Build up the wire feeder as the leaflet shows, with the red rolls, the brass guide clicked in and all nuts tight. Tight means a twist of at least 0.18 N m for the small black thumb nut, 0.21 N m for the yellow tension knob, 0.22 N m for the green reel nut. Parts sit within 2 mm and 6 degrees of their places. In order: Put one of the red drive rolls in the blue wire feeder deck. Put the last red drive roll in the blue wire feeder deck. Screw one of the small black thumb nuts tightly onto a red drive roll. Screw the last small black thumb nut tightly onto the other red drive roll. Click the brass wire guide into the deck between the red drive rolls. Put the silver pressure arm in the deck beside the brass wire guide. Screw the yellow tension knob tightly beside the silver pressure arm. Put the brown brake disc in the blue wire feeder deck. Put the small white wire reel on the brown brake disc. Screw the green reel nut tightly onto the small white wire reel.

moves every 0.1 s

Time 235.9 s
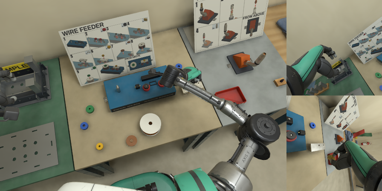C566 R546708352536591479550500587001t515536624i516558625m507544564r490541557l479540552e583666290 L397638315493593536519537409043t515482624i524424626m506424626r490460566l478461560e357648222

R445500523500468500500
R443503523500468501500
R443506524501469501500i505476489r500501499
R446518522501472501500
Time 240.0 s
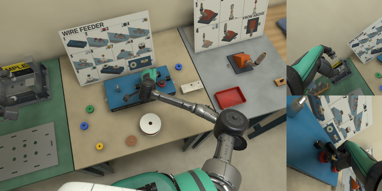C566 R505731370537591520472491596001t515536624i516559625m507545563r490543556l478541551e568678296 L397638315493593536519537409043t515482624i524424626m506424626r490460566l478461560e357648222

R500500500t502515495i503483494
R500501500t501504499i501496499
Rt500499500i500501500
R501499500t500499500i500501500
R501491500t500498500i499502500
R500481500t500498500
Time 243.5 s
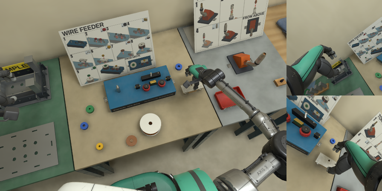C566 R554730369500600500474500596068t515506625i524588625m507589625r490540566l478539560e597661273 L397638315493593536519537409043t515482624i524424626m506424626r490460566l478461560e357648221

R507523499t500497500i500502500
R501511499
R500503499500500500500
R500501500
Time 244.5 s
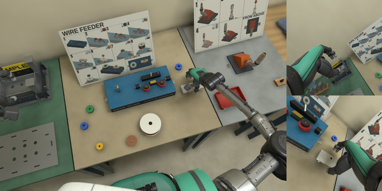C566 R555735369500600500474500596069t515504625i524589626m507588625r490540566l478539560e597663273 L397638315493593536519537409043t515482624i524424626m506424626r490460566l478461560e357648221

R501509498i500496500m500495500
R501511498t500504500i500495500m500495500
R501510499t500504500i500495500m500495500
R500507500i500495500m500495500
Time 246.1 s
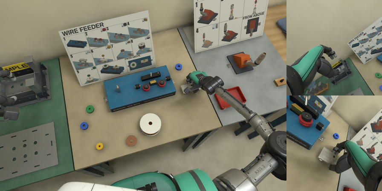C566 R555739368500600500475500597038t515519624i524571625m506572625r490540563l479540557e597663273 L397638315493593536519537409043t515482624i524424626m506424626r490460566l478461560e357648221

R496461501r500500497
R492450502t503536488r500500497l500500498
R480446504r500500497l501501498
R467452506
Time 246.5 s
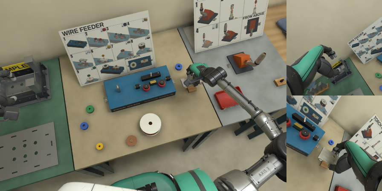C566 R551721369500600501475499597038t515518624i524571625m507571625r490540560l479540555e598659272 L397638315493593536519537409043t515482624i524424626m506424626r490460566l478461560e357648221

R454465508r500501497l500501498e485505523
R446478510e479509529
R441489510e473514532
R440496510m499482493r499501499l500501498e468515533
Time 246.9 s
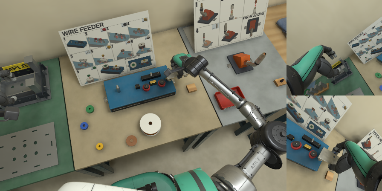C566 R533711372499600500475499597038t515519624i524571625m507571625r491541557l479541553e590663283 L397638315493593536519537409043t515482624i524424626m506424626r490460566l478461560e357648222

R441502510e465512532
R445507509e465512528
R457513506t504536488r500502499
R471517504
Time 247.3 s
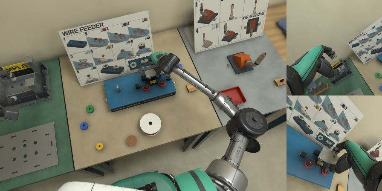C566 R507714376499600500475500597038t515519624i524571625m507571625r490542556l478542551e576669295 L397638315493593536519537409043t515482624i524424626m506424626r490460566l478461560e357649222

R487513502
R496507500501500500500
hold
R500501499
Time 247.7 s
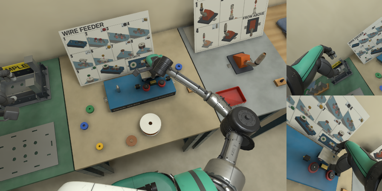C566 R504718377500600500475499597038t516519624i524571625m507571625r490543556l478542551e573671296 L397638315493593536519537409043t515482624i524424626m506424626r490460566l478461560e357649222

hold
hold
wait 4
R500498499
hold
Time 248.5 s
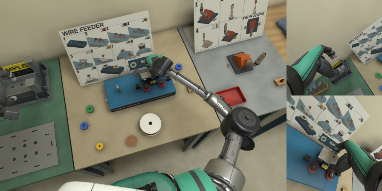C566 R504718377500600501475499597038t516519624i524571625m507571625r490543556l478542551e573671296 L397638315493593536519537409043t515482624i524424626m506424626r490460566l478461560e357649222

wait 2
R500500499
R500502498500498500500
R500503498
R500504498
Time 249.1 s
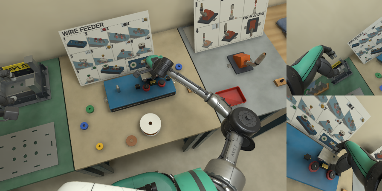C566 R504719376500600501473499596038t516519624i524571625m507571625r490543556l478542551e573671295 L397638315493593536519537409043t515482624i524424626m506424626r490460566l478461560e357649222

R500504499
R500505500
R500505500
R500505499
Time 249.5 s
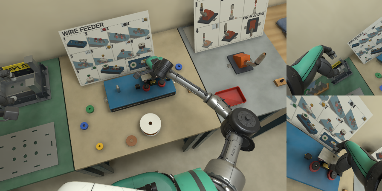C566 R504721376499600501473499596038t516519624i524571625m507571625r490543556l478542551e573672295 L397638315493593536519537409043t515482624i524424626m506424626r490460566l478461560e357649222

R500505499
R500505499
R501505499
R501505499
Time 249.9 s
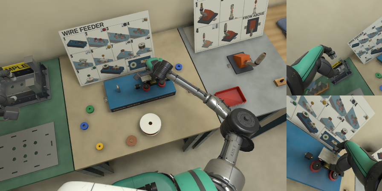C566 R504724376500600501473499596038t516519624i524571626m507572625r490543556l478542551e573673295 L397638315493593536519537409043t515482624i524424626m506424626r490460566l478461560e357649222

R500505499
R500504499
R500504499
R500505499
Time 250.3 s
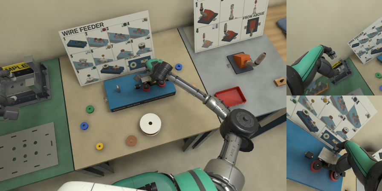C566 R504726376500600501473499596038t516519624i524571626m507572625r490543556l478542551e573673295 L397638315493593536519537409043t515482624i524424626m506424626r490460566l478461560e357649222

R500505499
R501505499
R501504499
hold
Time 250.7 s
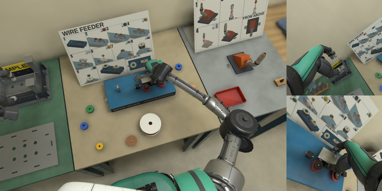C566 R504728376499600501473499596038t516519624i524571626m507572625r490543556l478542551e573674295 L397638315493593536519537409043t515482624i524424626m506424626r490460566l478461560e357649222

R500499500
Rm498481492
hold
R501499499
